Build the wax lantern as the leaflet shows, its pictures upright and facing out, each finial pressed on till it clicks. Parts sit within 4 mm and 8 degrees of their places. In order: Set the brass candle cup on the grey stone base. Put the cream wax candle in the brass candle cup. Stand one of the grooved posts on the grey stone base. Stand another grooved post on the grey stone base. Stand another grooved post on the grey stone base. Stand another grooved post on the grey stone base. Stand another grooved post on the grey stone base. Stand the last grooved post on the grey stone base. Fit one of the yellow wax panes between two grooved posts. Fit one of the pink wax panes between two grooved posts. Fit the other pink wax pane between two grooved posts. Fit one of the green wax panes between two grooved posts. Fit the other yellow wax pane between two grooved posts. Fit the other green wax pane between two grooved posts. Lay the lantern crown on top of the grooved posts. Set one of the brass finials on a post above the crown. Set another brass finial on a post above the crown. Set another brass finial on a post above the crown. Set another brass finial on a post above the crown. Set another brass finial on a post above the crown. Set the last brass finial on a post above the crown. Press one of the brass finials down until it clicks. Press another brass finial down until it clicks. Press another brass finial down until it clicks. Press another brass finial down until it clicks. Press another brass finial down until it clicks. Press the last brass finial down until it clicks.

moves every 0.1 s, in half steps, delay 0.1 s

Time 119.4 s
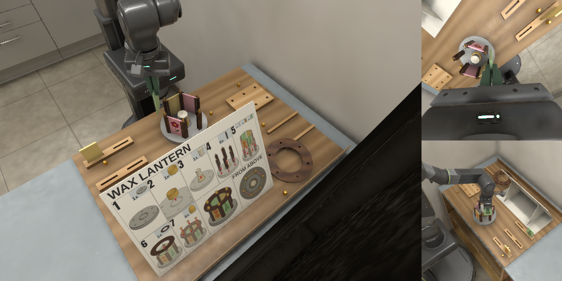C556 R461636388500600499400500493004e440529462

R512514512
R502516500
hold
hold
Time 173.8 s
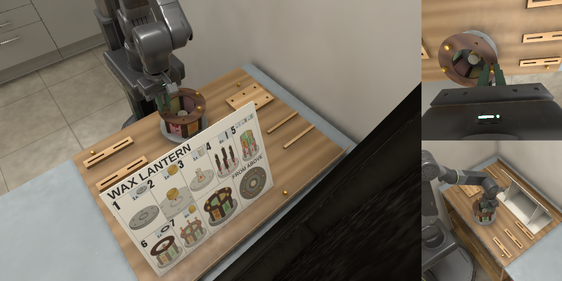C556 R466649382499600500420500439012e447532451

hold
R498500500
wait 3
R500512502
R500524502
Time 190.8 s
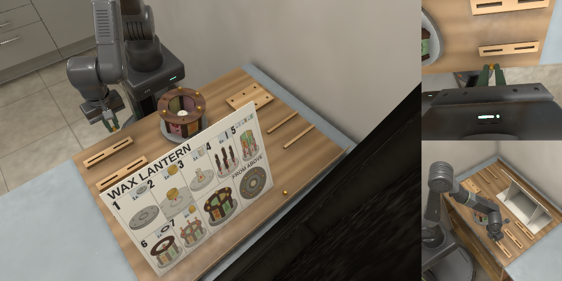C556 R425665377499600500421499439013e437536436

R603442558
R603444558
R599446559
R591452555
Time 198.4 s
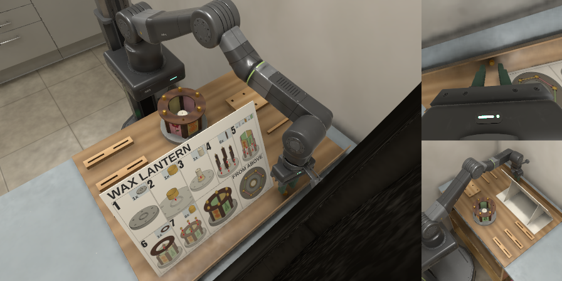C556 R558679327506599488411500454028e504594407

R498522502
R498514502
hold
hold
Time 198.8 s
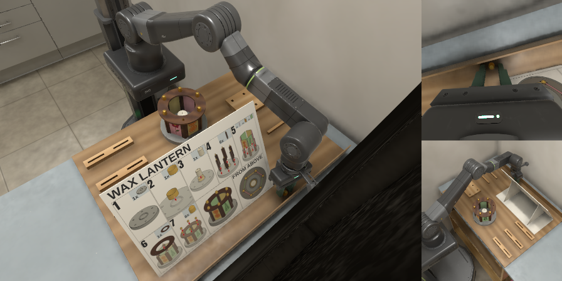C556 R559685327506599487411500455028e505596407

R498498500500500500480
hold
hold
hold
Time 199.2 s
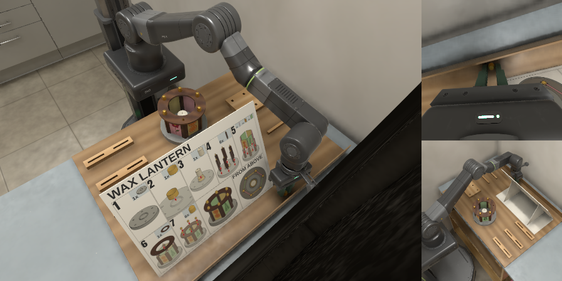C556 R558685327506599487411500455013e505596407

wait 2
R498476502500500500495
R498450502
R500418502
R500398502
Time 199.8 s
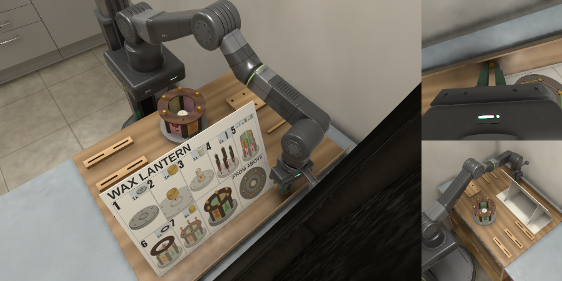C556 R558680327506599487411500455013e504594407

R498380502
R496374502
R494374512
R490382528
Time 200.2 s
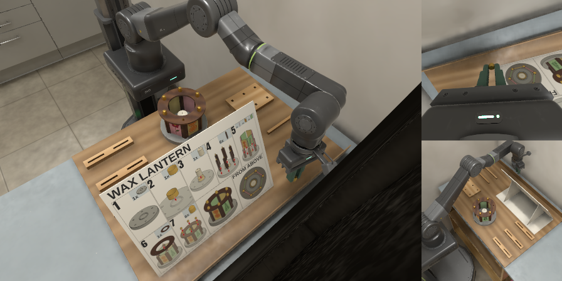C556 R558656327506599487411500455013e501586410

R481404560
R471434590
R464464613
R460486621
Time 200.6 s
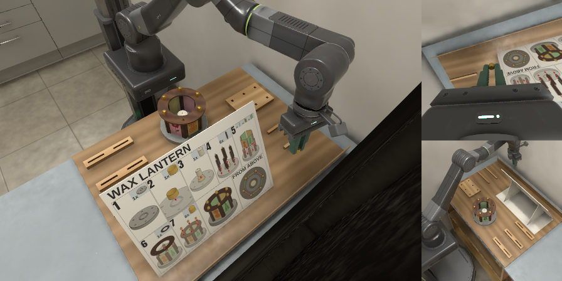C556 R555636339506599487411500455013e495568420

R458498621
R452500617
R436500607
R417498595
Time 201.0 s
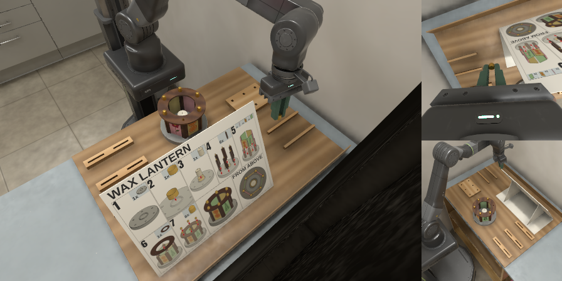C556 R546634365506599487411500455013e483548438

R399498573
R387498552
R376498526
R374498506
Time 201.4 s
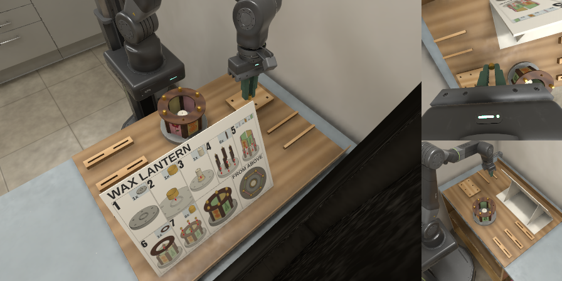C556 R526634381507599487411500455013e467536451

R374500494
R374500486
R374506482
R384518484
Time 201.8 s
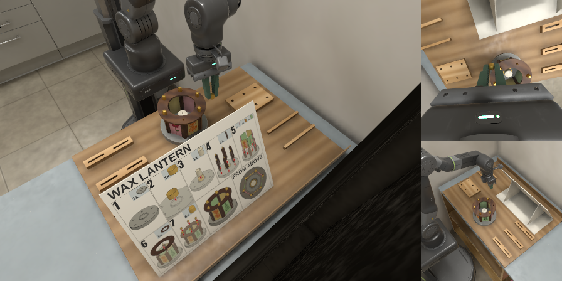C556 R495634380507599487411500455013e450531457

R416544489
R450566493
R480560496
R494538498
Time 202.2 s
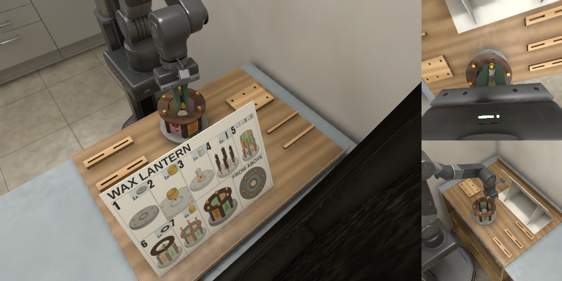C556 R479645377506599488411500455013e449531453

R500514500
R500504502
hold
hold
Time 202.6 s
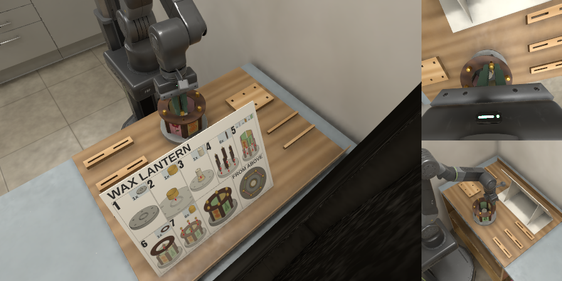C556 R479648377506599487411500455013e450532452

hold
hold
hold
R500500500
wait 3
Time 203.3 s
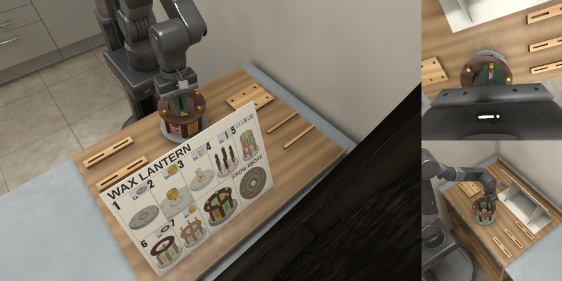C556 R479648377506599487411500455013e450532452

R500512502
R500526502
R500526502
R498518502
R500514502
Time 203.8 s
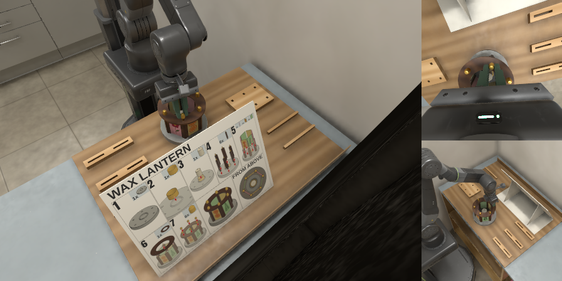C556 R479653377506599487411500455013e452533449

R500514502
hold
R498502502
hold
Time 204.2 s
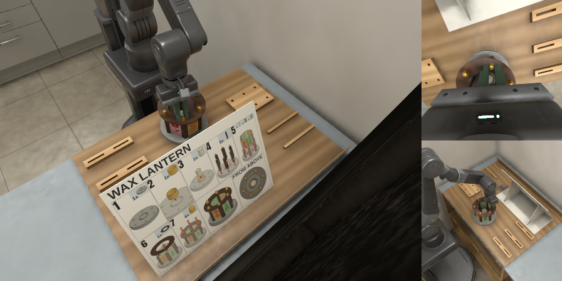C556 R479655377506599487411500455013e453533448

hold
R500500500500500500512
hold
hold
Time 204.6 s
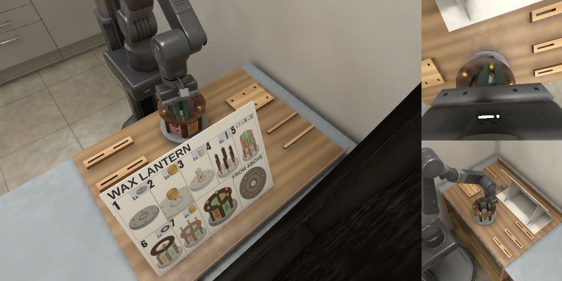C556 R479655377506599487411500455013e453533448

hold
R498496502
R498474502
R500454502500500500475
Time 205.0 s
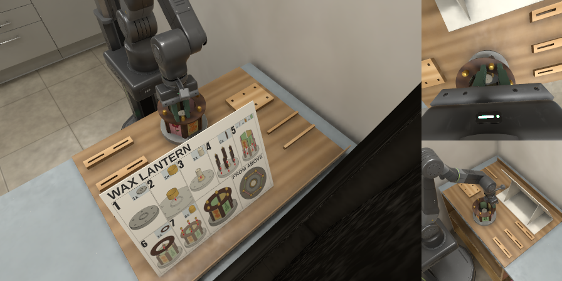C556 R479655377506599487411500455025e453533448

R502458500506500502500
R502478498514500506500
R502498496518500508500
R502510496516500508500
